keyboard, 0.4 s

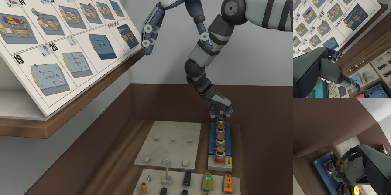R 257 469 995, 0 100 0, 100 0 3, 9, tips 15 24 90, 15 53 91, 5 38 53, -9 36 47. L 48 87 478, 0 100 0, 100 0 -9, 81, tips 13 10 103, 18 -89 104, 3 -89 105, -11 -90 102. Base. Camera 1320, -2 34 94, 100 6 0

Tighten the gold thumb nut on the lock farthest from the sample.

R> r1 e18 thumb -2 -6 1 index -1 7 2
